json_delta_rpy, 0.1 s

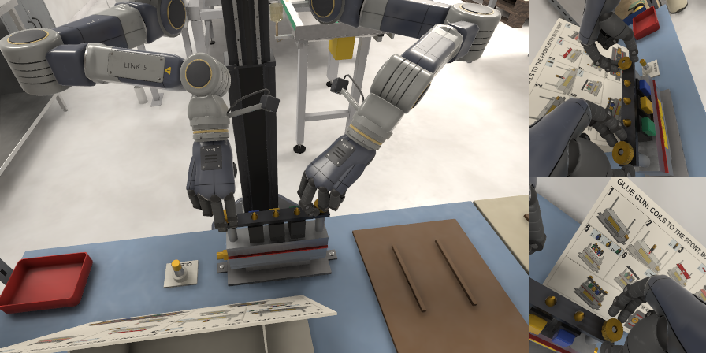R 531 -86 1033, 0 1 -100, 100 -7 0, 30, tips 15 24 124, 24 69 125, 7 70 126, -10 39 66, -21 39 59. L 531 87 1034, 0 0 -100, -40 91 0, 30, tips 15 -25 124, 24 -69 125, 6 -69 125, -10 -40 66, -21 -39 60. Base. Camera 920 -44 1483, -72 5 -69, 11 99 -4

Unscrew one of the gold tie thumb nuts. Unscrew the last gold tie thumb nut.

{"right": {"position": {"x": 0.2, "y": 0.1, "z": -0.5}, "rotation": {"roll": 0.1, "pitch": -0.1, "yaw": -10.9}}, "left": {"position": {"x": 0.1, "y": 0.1, "z": -0.5}, "rotation": {"roll": 0.0, "pitch": 0.1, "yaw": -10.9}}}
